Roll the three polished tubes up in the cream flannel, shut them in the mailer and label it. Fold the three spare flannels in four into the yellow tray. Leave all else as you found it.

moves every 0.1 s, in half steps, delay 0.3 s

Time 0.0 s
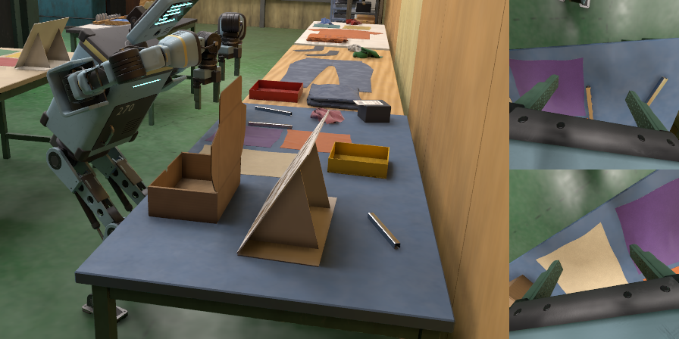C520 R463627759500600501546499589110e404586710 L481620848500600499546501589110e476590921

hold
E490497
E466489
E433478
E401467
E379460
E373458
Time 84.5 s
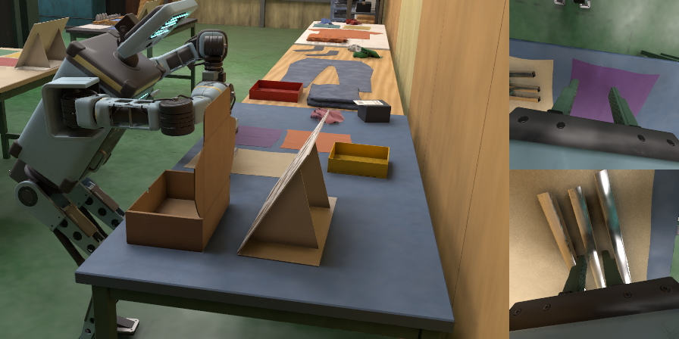C520 R477662731500600500402500519026e448610659 L467635794500600500528500596050e451593868

R500494498500500500540
hold
R500498500
hold
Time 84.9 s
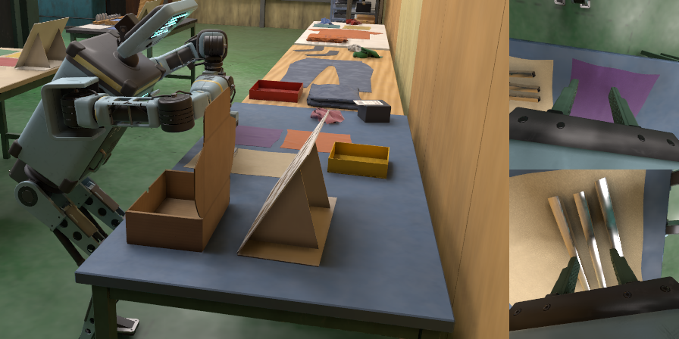C520 R477658730500600500402500519062e447608659 L467635794500600500527500596050e451593868

R500500500500500500527
hold
R500500500
hold
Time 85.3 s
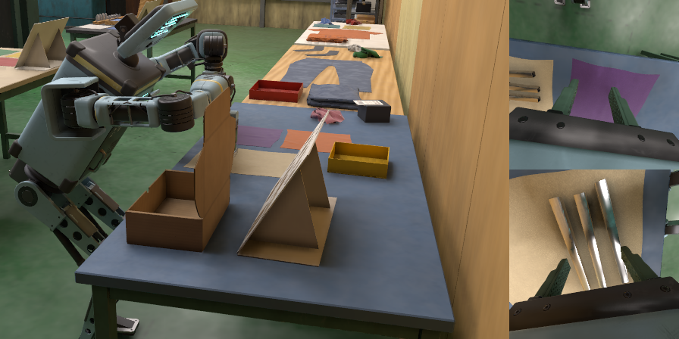C520 R477657730500600500402500519090e447608659 L467635794500600500527500596050e451593868

hold
hold
R500510500
R498518500
R498522500
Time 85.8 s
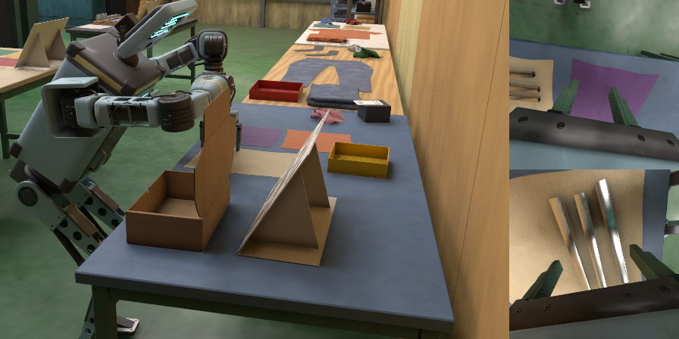C520 R477657730500600500402500519110e447608659 L467635794500600500528500596050e451593868

R498522500
R498522500
R500520500500500500497
R502512500
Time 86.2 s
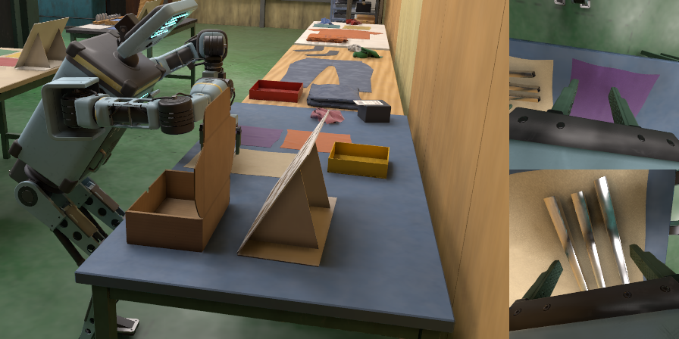C520 R476662730500600500402500519110e448611658 L467635794500600500528500596050e451593868

R504504499500500500497
R504500499
R504500499500500500497
R504500499
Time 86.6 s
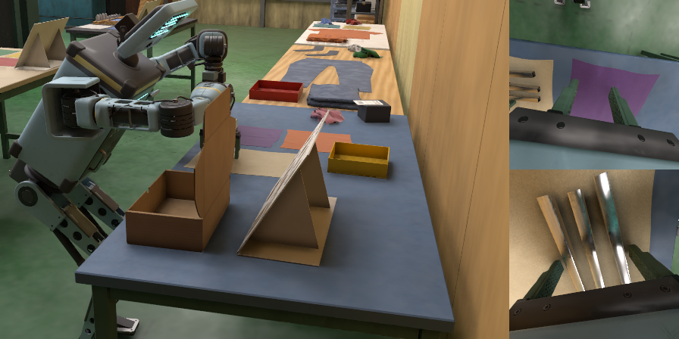C520 R476665730500600500402500519104e448612658 L467635794500600500528500596050e451593868

R504500499500500500497
R506500499
R506500499500500500497
R504500499
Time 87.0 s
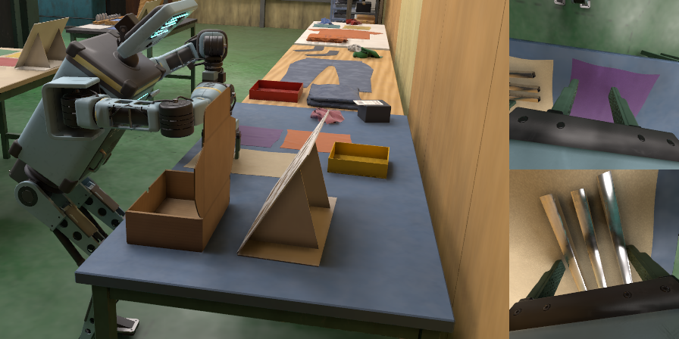C520 R477665730500600500402500519098e448613659 L467635794500600500528500596050e451593868

R504500499500500500497
R504500499
R504500499500500500497
R506500499
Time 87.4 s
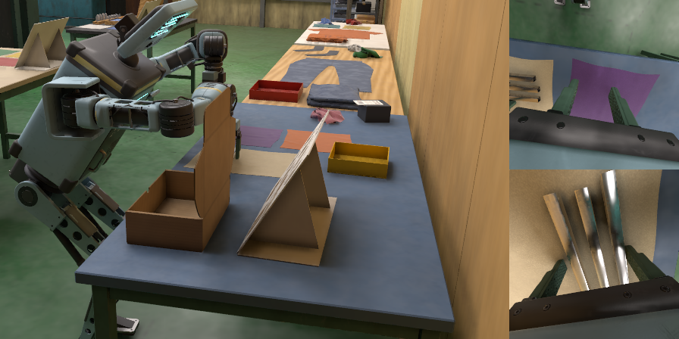C520 R478665730500600500402500519092e448613659 L467635794500600500528500596050e451593868

R506500499500500500497
R504500499
R504500499500500500497
R504500499
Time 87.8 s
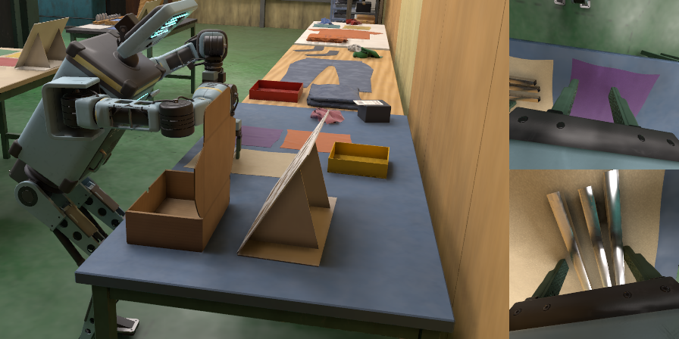C520 R480665730500600500402500519086e448613659 L467635794500600500528500596050e451593868

R504500499500500500497
R506500499
R506500499500500500497
R504500499
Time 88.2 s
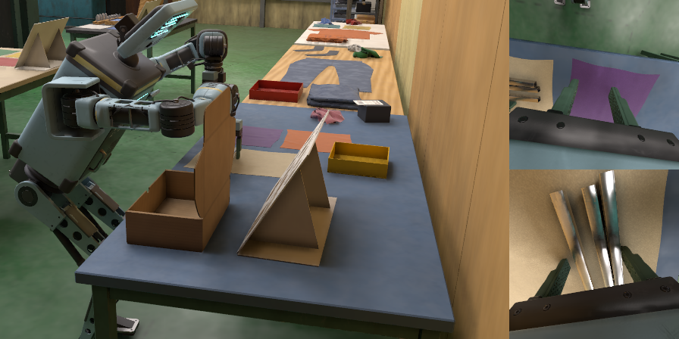C520 R480665730500600500402500519080e448613659 L467635794500600500528500596050e451593868

R504500499500500500497e500494500
Re500494500
R502500500500500500497
hold
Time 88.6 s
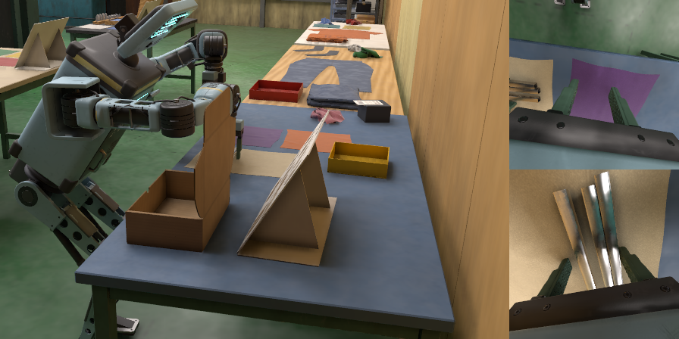C520 R481665730500600500402500519074e448612660 L467635794500600500528500596050e451593868

R500500500500500500497
hold
R500500500500500500497
hold
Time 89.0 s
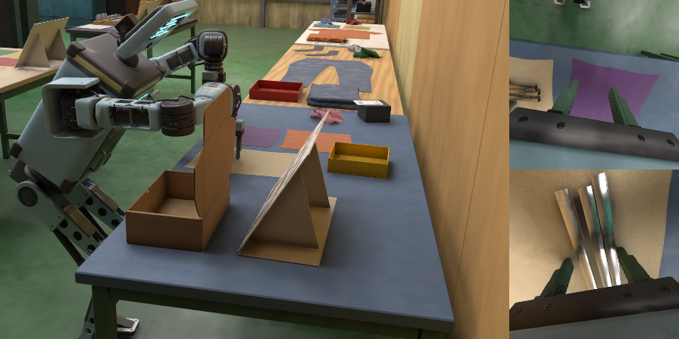C520 R482665729500600500402500519068e448612660 L467635794500600500527500596050e451593868

R500500500500500500497
hold
R500500500500500500497
hold
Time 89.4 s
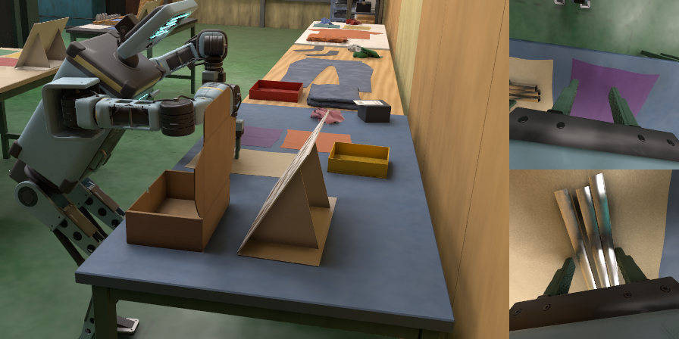C520 R481665730500600500402500519063e448612660 L467635794500600500528500596050e451593868

R500500500500500500497
hold
R500500500500500500497
hold
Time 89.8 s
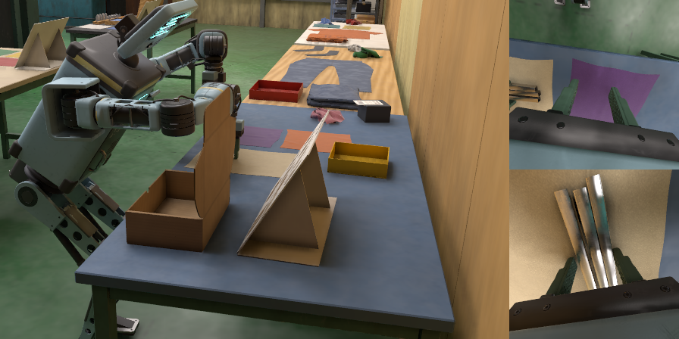C520 R481665730500600500402500519057e448612660 L467635794500600500528500596050e451593868

R500500498500500500497
hold
R500500500
hold
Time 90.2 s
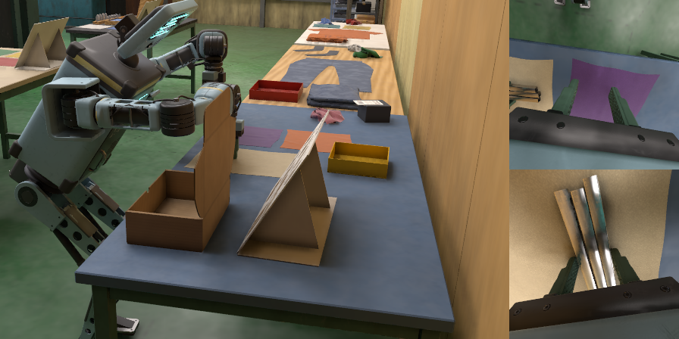C520 R481665729500600500402500519051e448612659 L467635794500600500528500596050e451593868

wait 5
R500500500500500498513
hold
hold
hold
hold
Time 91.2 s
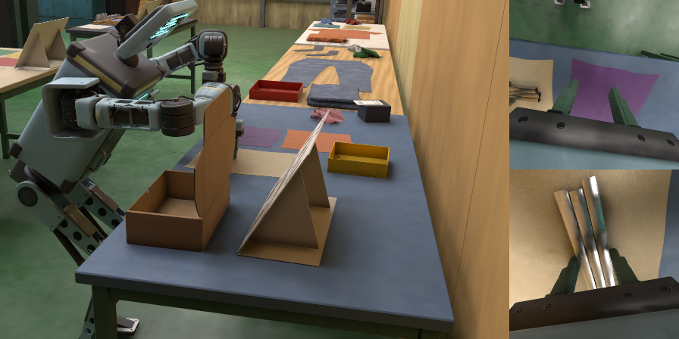C520 R481665729500600500402500519063e448612659 L467635794500600500528500596050e451593868

hold
R500486500 L500506490500508500500
R500474500 L499512482500518500500e512498486
R502472498 L498514478500524500500e513496484
R500476498 L498516478500524500500e515500481
R500480498 L500516478500522500500e515502481
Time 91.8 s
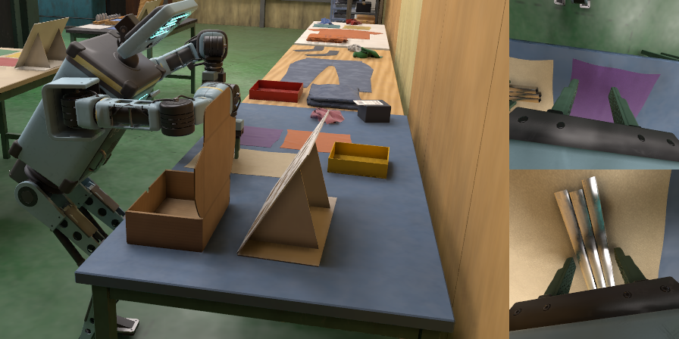C520 R481663729500600500402501519064e448611659 L467636792500600500532500595050e452593866

R500484498500500502497 L500516476500522500497
R497490496 L500514474500526500500
R495494493500500500496 L497514472500530500500
R490496488 L497514472500530500500
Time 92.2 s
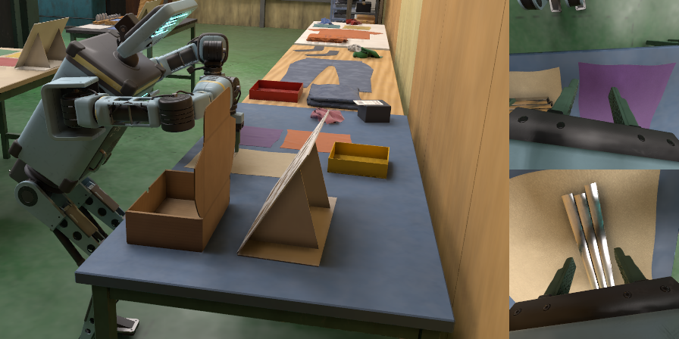C520 R481658729500600500402500519063e448608659 L467639787500600500548500588049e456593862

R486496486500500500497 L499516470498530500497
R481498483 L499516468498532500500
R478498479500500500497 L497514468500532500500
R476498478 L496514466500530500500
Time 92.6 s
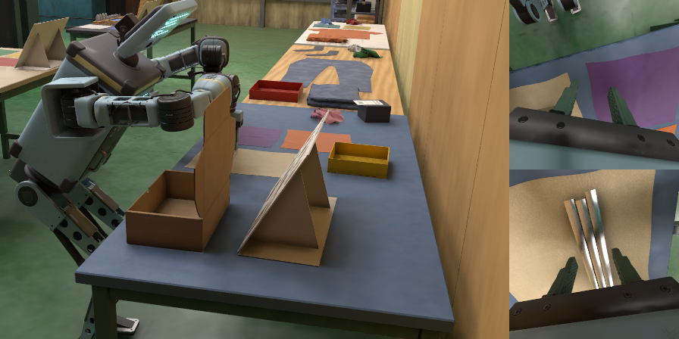C520 R480656727500600500402500519054e447608657 L466643781500600500566500575044e460595856

R474498478500500500496 L498516466500530500496e517500467
R472498476 L499516468500530500500
R472498476500500500497 L497516468500530500500
R472498478 L497516468500530500500
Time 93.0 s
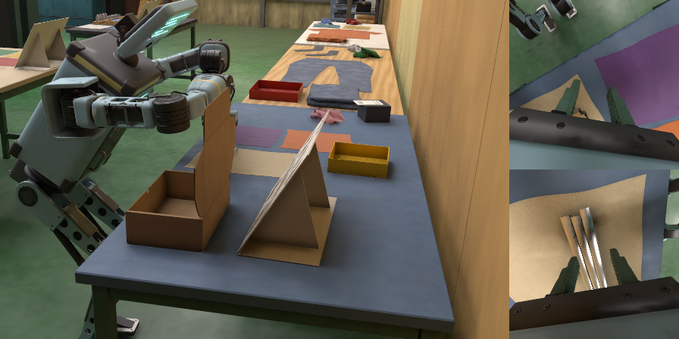C520 R476656723500600500402500519051e444608652 L466646774500600500581500559044e463596851

R473498482500500502496 L499516470500532500495
R475500484 L499518472500532500500
R475502486 L500518474500530500500
R476504490 L502518475498530500500
